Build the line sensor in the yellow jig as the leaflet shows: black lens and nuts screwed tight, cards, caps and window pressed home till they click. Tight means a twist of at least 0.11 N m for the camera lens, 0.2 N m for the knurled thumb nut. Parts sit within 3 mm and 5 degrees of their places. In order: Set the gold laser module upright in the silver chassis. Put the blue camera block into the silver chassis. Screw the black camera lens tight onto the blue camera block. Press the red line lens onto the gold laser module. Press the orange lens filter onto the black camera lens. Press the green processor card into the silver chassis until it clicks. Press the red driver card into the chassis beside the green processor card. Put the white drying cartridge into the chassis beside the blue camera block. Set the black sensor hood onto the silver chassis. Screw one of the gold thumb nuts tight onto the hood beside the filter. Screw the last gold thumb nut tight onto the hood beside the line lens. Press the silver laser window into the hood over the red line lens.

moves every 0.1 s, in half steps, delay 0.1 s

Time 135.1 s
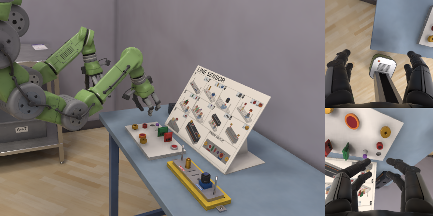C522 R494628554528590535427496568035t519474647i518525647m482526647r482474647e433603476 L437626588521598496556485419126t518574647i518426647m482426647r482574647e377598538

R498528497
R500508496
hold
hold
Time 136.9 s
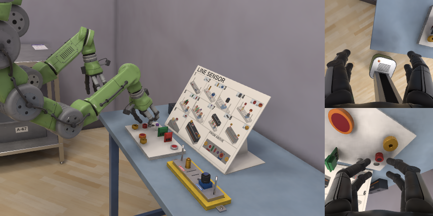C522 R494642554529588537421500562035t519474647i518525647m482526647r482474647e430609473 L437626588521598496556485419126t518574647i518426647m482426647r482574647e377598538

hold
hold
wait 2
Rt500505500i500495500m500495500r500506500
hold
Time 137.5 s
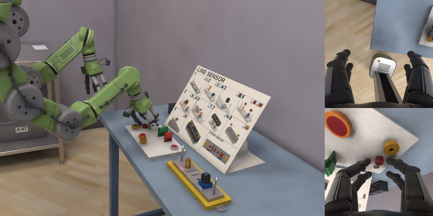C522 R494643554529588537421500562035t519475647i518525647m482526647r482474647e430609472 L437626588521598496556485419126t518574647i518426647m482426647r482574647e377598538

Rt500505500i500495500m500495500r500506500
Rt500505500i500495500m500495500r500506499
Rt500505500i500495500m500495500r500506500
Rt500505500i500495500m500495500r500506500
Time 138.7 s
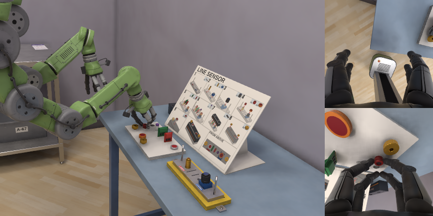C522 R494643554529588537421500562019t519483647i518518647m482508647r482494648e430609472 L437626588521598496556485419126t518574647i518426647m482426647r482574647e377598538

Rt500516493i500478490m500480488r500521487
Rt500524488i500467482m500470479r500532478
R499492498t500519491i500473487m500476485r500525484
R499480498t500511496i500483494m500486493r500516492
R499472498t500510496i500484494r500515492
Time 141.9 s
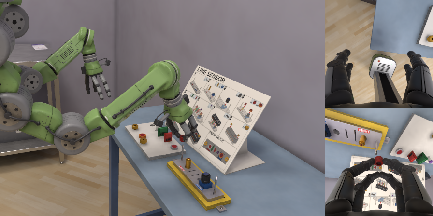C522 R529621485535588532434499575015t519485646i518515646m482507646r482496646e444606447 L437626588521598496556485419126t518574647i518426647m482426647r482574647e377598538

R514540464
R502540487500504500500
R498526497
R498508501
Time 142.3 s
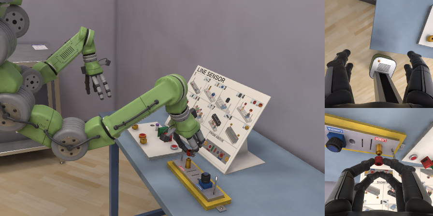C522 R534629476536588530436499577015t519485646i518515646m482507646r482496646e444608444 L437626587521598496556485419126t518574647i518426647m482426647r482574647e377598538

R497500499499500498500
hold
hold
hold
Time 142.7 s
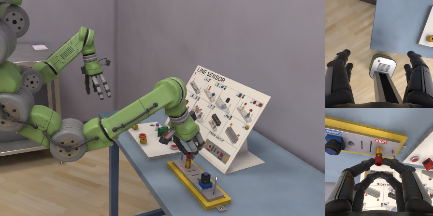C522 R534631476536588530437500577015t519485646i518515646m482507646r482496646e443609444 L437626588521598496556485419126t518574647i518426647m482426647r482574647e377598538

hold
hold
R498498501
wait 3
R498502501
R497504502
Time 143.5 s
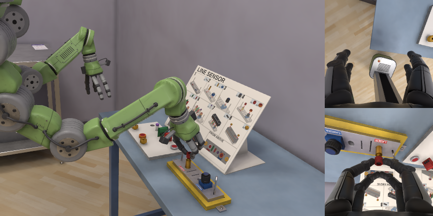C522 R534631477536588530437500577015t519485646i518515646m482507646r482496646e443609444 L437626588521598496556485419126t518574647i518426647m482426647r482574647e377598538

R496506500
R497508499
R499510498
R499508498
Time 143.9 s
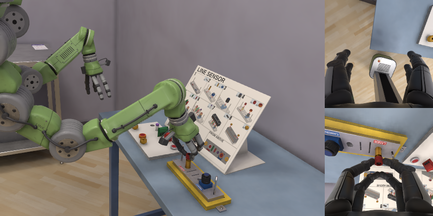C522 R533632477536588530437500577015t519485646i518515646m482507646r482496646e442610444 L437626588521598496556485419126t518574647i518426647m482426647r482574647e377598538

R497506499t499514494i501480491m500482490r500519489
Rt499513495i501482493m500483492r500517491
R498502501t500515494i501479491m500480490r500520489
Rt500517492i501475488m500477487r500523486
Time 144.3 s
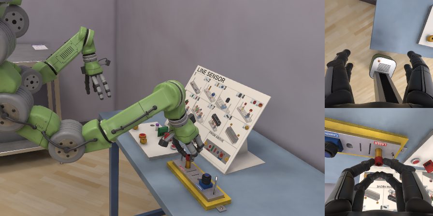C522 R533633477537588530437500577015t518485646i518515646m482507646r482496646e442610444 L437626588521598496556485419126t518574647i518426647m482426647r482574647e377598538

Rt500520491i501472486m500474485r500526484
Rt500522489i501469484m500471482r500529481
Rt500524488i500466481m500468479r500532478
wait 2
R497506499
R497510499
R498514501
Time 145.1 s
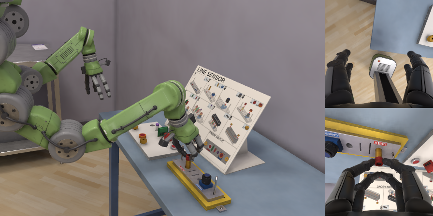C522 R533633477537588530437500577014t518486646i518515646m482506646r482497646e442610444 L437626588521598496556485419126t518574647i518426647m482426647r482574647e377598538

R500518500
R500522500
R498524501
R498524501
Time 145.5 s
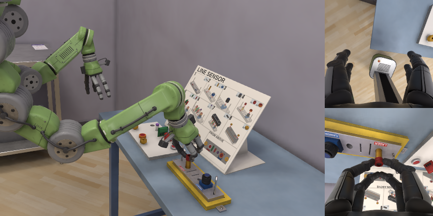C522 R533634477537588530437501577014t518486646i518515646m482506646r482497646e442610444 L436626587521598496556485419126t518574647i518426647m482426647r482574647e377598538

R498520501
R498510501
R498500501
R498494501
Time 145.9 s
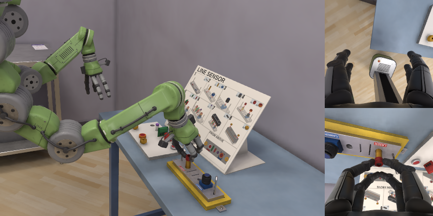C522 R533634477537588530437500577013t518486646i518515646m482506646r482497646e442610444 L437626588521598496556485419126t518574647i518426647m482426647r482574647e377598538

R498488501
R498488501
Rt500518492i500474487m500476486r500524485
Rt500511495i500483493m500485492r500516491
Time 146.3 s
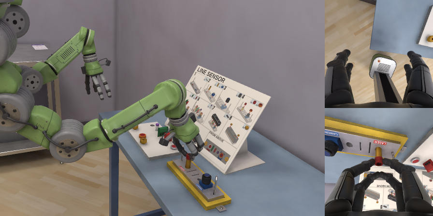C522 R534632477536588530437500577014t518486646i518515646m482507646r482497646e442610444 L437626588521598496556485419126t518574647i518426647m482426647r482574647e377598538

Rt500511496i500484494m500486493r500515492
R499498498
hold
hold
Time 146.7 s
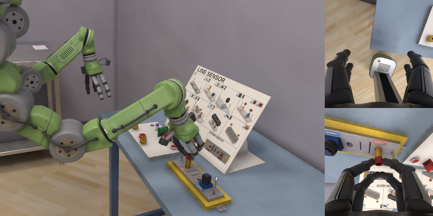C522 R534632477536588530437500577015t518485647i518515646m482507646r482497646e442609444 L437626588521598496556485419126t518574647i518426647m482426647r482574647e377598538

hold
R497504499
R497510499
hold
R497502499
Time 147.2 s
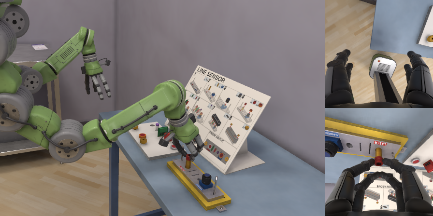C522 R534633477536588530437500577015t518485647i518515646m482507646r482497646e442610444 L437626588521598496556485419126t518574647i518426647m482426647r482574647e377598538

Rm500485493
Rt500513494i500482492m500483491r500516491
Rt501515493i500479490m500480489r500520488
Rt501518492i500475488m500477487r500523486
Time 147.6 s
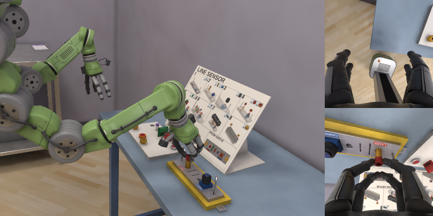C522 R533633477536588530437500577015t518485646i518515646m482507646r482497646e442610444 L437626588521598496556485419126t518574647i518426647m482426647r482574647e377598538

Rt500520491i500472486m500474485r500526484
Rt500522489i500469483m500471482r500529481
Rt500518492i500475488m500476487r500524486
Rt500506498i500491497m500491496r500508496
Rt500499500i500501500m500501500r500499500
Rt500499500i500501500m500501500r500499500
Rt500498500i500502500m500502500r500499500
Rt500498500i500502500m500502500r500498500
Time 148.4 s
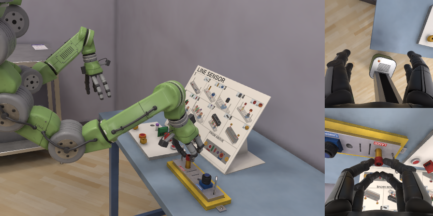C522 R533633477536588530437500577018t518483647i518517646m482509646r482495646e442610444 L437626588521598496556485419126t518574647i518426647m482426647r482574647e377598538

Rt500495500i500505500m500507500r500493500
Rt500492500i500508500m500512500r500485500
Rt500494500i500505500r500485500
Rt500499500i500501500m500507500
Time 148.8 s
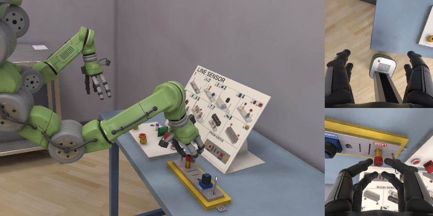C522 R533634477536588530437500577028t518478647i518522646m482515646r482488646e442610444 L437626588521598496556485419126t518574647i518426647m482426647r482574647e377598538

R499496498t500502500
R499482498
R499470498
R497476499
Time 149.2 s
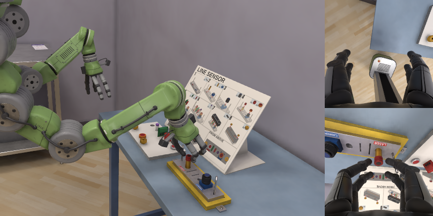C522 R533632477536588530437500577030t518477647i518523646m482522646r482478646e442610444 L437626588521598496556485419126t518574647i518426647m482426647r482574647e377598538

hold
hold
R500498500
hold
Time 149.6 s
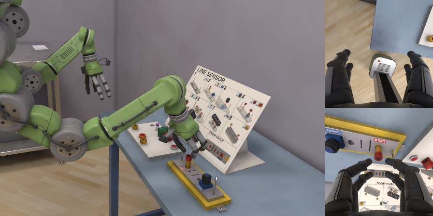C522 R533630477536588530437500577030t518477647i518523646m482522646r482478646e443609444 L437626588521598496556485419126t518574647i518426647m482426647r482574647e377598538

hold
hold
R496482500t500494500i500506500m500506500r500494500
R491464508500498500500t500493500i500507500m500507500r500493500
R478456526500494500500
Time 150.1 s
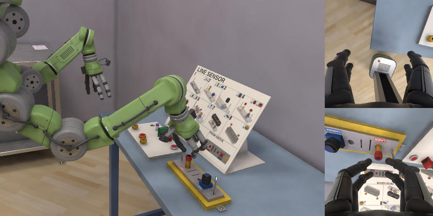C522 R533628477536588530437500577032t518476647i518524646m482523646r482476646e443608444 L437626588521598496556485419126t518574647i518426647m482426647r482574647e377598538

R463462547500492500500
R450478566498492501500
R444494574499490503500
R441506578501490502500
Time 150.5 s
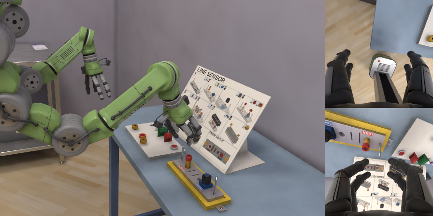C522 R526621486535588531433500574043t518470647i518529646m482529646r482471646e442607448 L437626587521598496556485419126t518574647i518426647m482426647r482574647e377598538

R439510579500490500500
R439510579500490500500
R441510578501488502500
R442510575501488502500
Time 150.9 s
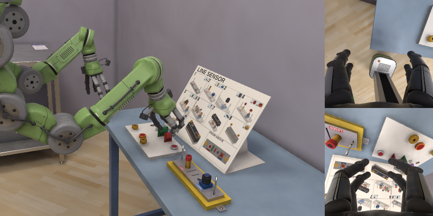C522 R513623504532589533428501569043t518470647i518530646m482529646r482471646e436609453 L437626588521598496556485419126t518574647i518426647m482426647r482574647e377598538

R442510575500490500500
R442512575500492500500
R442516575501492502500
R449524564503492501500
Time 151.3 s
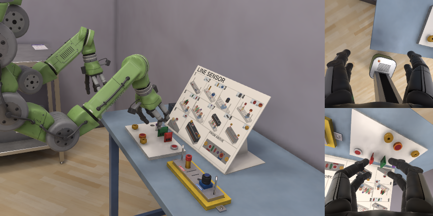C522 R501625521530589535423501563043t518470647i518530646m482529646r482471646e431610459 L437626588521598496556485419126t518574647i518426647m482426647r482574647e377598538

R460532551502492499500
R477536527502494499500
R491532508
R497520499501498502500
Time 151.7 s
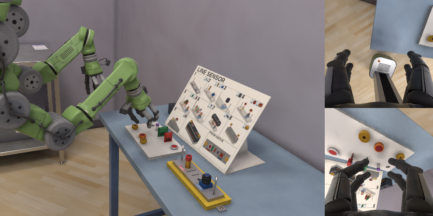C522 R493632532528589537420501559043t518470647i518530646m482529646r482471646e427612461 L437626588521598496556485419126t518574647i518426647m482426647r482574647e377598538

hold
hold
hold
hold
R500520496
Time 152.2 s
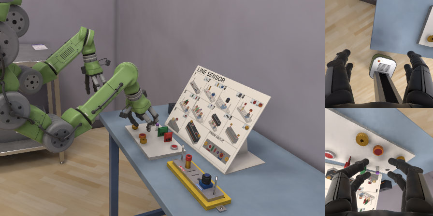C522 R492635533527589537419500559043t518470647i518530646m482529646r482471646e426613461 L437626588521598496556485419126t518574647i518426647m482426647r482574647e377598538

R500540496
R500542496
R498532497
R498518497
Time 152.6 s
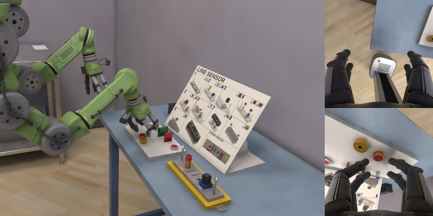C522 R493641532527589537419500559043t518470647i518530646m482529646r482471646e425615459 L437626588521598496556485419126t518574647i518426647m482426647r482574647e377598538

R499506498
hold
hold
Ri500500501
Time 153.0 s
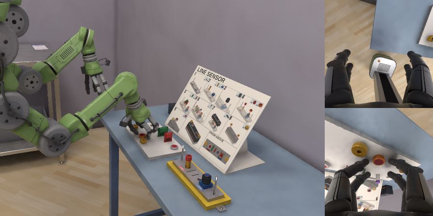C522 R492643532527589537419500559043t518470647i518529646m482529646r482471646e424616459 L437626588521598496556485419126t518574647i518426647m482426647r482574647e377598538

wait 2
Rt500505500i500495500m500496500r500504500
hold
Rt500505500m500496500r500504500
Rt500505500i500495500m500496500r500504500
Rt500505500m500496500r500504500
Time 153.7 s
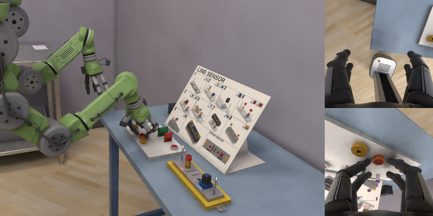C522 R492643532527589537419500559036t518475647i518527646m482525646r482474646e424616459 L437626588521598496556485419126t518574647i518426647m482426647r482574647e377598538

Rt500505500i500495500m500496500r500504500
Rt500505500i500495500m500496500r500504500
Rt500505500m500496500r500504500
Rt501500500i500500501m500496500r500504500
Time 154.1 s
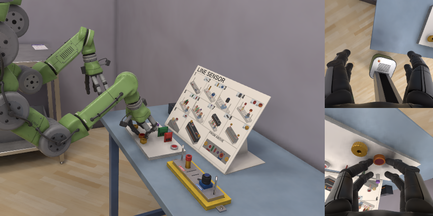C522 R493643532527589537419500559027t518480647i518523646m482521646r482479646e424616459 L437626588521598496556485419126t518574647i518426647m482426647r482574647e377598538

Rm500496501r500504501
Rm500496501r500504501
Rm500495500r500505500
Rm500494500r500506500
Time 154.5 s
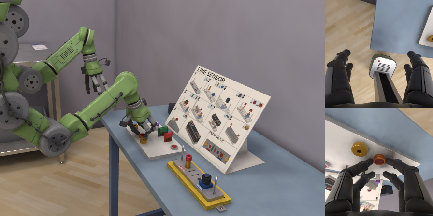C522 R493643532527589537419500559027t519480647i518523647m482516647r482483647e424616459 L437626588521598496556485419126t518574647i518426647m482426647r482574647e377598538

Rm500494500r500506500
Rm500494500r500506500
Rm500494500r500506500
Rt500501499i500498499m500498499r500502499
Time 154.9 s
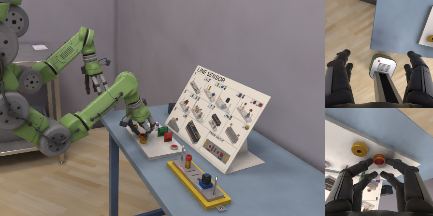C522 R493643532527589537419500559027t519480647i518523647m482510647r482490647e424616459 L437626588521598496556485419126t518574647i518426647m482426647r482574647e377598538

Rt500510496i500485495m500487493r500513493
Rt500519492i500472488m500476485r500525485
Rt500525489i500465483m500469479r500532479
R498496497r500530480
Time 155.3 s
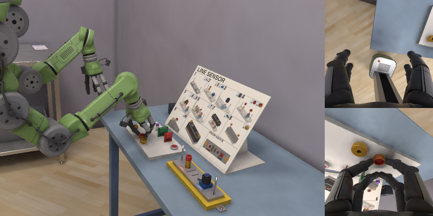C522 R493644532527589537419500559023t519482646i518520646m482505645r482495645e424616459 L437626588521598496556485419126t518574647i518426647m482426647r482574647e377598538

R498484497
R499474498t500520491i500469486m500473484r500526484
R499470498t500514495i500478492m500482490r500518490
R497478499t500510497i500484495m500487494r500513494
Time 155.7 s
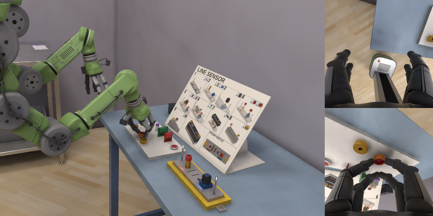C522 R493641532527589537419500559022t519483646i518520646m482505645r482495645e425615459 L437626588521598496556485419126t518574647i518426647m482426647r482574647e377598538

R499488498
hold
hold
hold
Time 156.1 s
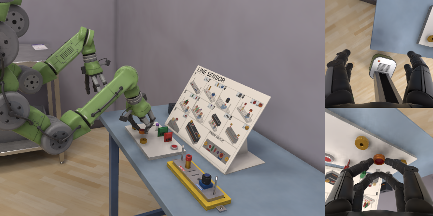C522 R493638532527589537419500559023t519482647i518520646m482506645r482495646e426614460 L437626588521598496556485419126t518574647i518426647m482426647r482574647e377598538

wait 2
R500484493500502500500
R504468484500506500500
R514464457498514501500
R524466430499518503500
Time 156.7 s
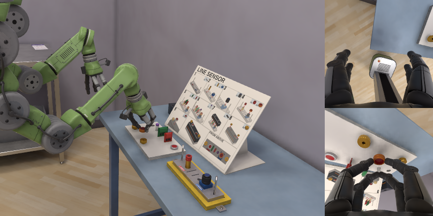C522 R493635531528589537420500560023t519482647i518520646m482506645r482495646e426613460 L437626588521598496556485419126t518574647i518426647m482426647r482574647e377598538

R531476413499520503500t499512495i500482494m500485492r500515492
R534486407497520502500t499515494i500479492m500482490r500518490
R537492405497522502500t500517493i500476490m500478488r500522488
R541492403497526502500t500520491i500472487m500476485r500524485
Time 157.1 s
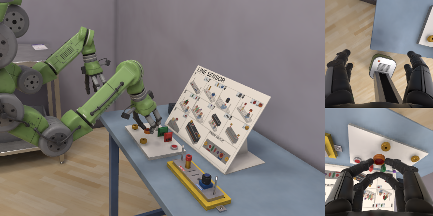C522 R500630514531590532430499571023t518482646i518520646m482505645r482495645e427613455 L437626588521598496556485419126t518574647i518426647m482426647r482574647e377598538

R543492403498528501500t500522489i500469485m500473482r500527482
R545494407498528501500t500524488i500466483m500470480r500530480
R550492406498530501500
R556492410497530499500t500520490i500469485m500473483r500527483
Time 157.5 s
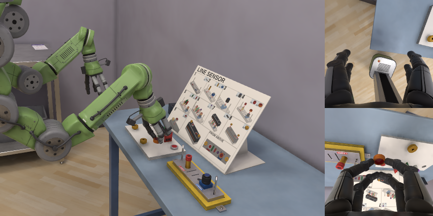C522 R509628493535590524445499583022t518483646i518520646m482505645r482495645e429613449 L437626588521598496556485419126t518574647i518426647m482426647r482574647e377598538

R561494414497530499500t500523489i500466483m500471481r500530480
R563492417499530498500t500520490i500469485m500473483r500527483
R565492421500528496500t500523489i500466483m500470481r500530480
R567492424500524496500
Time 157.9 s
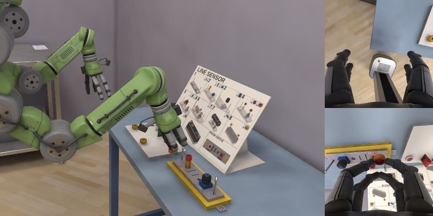C522 R523627475540590515465500594022t518483646i518520646m482505645r482495645e435611446 L437626588521598496556485419126t518574647i518426647m482426647r482574647e377598538

R566492430500520496500
R564494431501518497500
R561498434501518497500
R554502441500518496500
